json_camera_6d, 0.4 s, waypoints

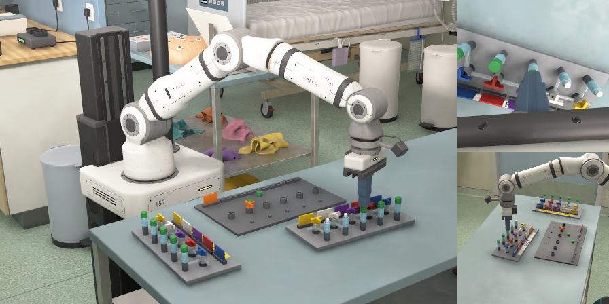R 306 112 1626, 3 94 33, -63 27 -72, 0. Base. Camera 1604, -3 -94 -34
{"arm": {"position": [0.306, 0.112, 1.626], "rotation": [0.773, 0.183, -0.608, -0.634, 0.271, -0.724], "gripper": 0.000}, "base": [0.000, 0.000, 0.000]}

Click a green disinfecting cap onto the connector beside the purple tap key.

{"arm": {"position": [0.306, 0.128, 1.632], "rotation": [0.773, 0.188, -0.606, -0.634, 0.271, -0.724], "gripper": 0.000}, "base": [0.000, 0.000, 0.000]}
